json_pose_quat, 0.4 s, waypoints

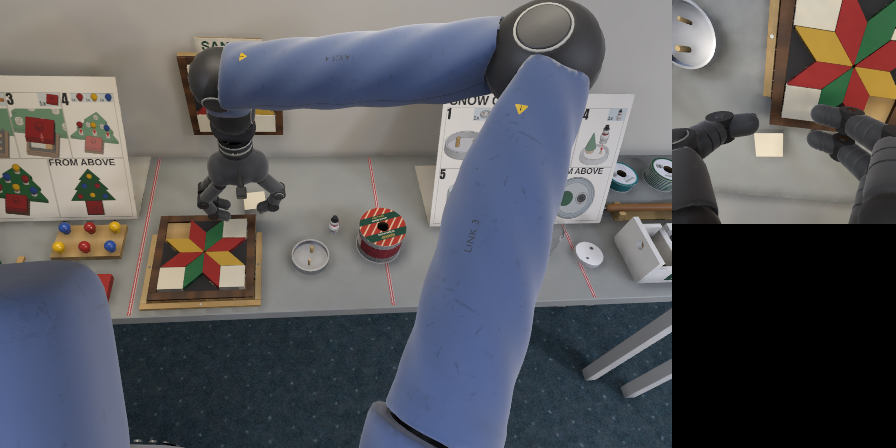R 633 114 76, -1 0 -100, -37 93 0, 52, tips 0 -38 161, 15 37 163, -15 37 163. Base. Camera 78 -155 859, 59 8 -80, 23 -97 7
{"arm": {"position": [0.633, 0.114, 0.076], "rotation": [0.005, 0.187, -0.982, -0.001], "gripper": 0.052, "thumb": [0.000, -0.038, 0.161], "index": [0.015, 0.037, 0.163], "middle": [-0.015, 0.037, 0.163]}, "base": [0.000, 0.000, 0.000]}

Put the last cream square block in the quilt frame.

{"arm": {"position": [0.719, 0.126, 0.062], "rotation": [0.000, 0.209, -0.978, -0.001]}}
